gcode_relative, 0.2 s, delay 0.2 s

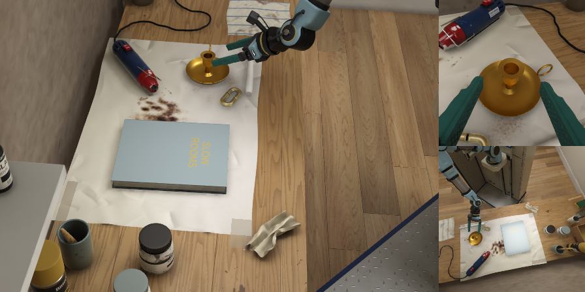R 398 -740 86, 30 -77 -56, -93 -36 0, 74. Camera 1338 292 1136, -47 -52 -71, -76 65 3

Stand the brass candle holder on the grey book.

G91 G1 X8.9 Y-19.4 Z-19.1 A0.0 B0.0 C0.0 S54.3
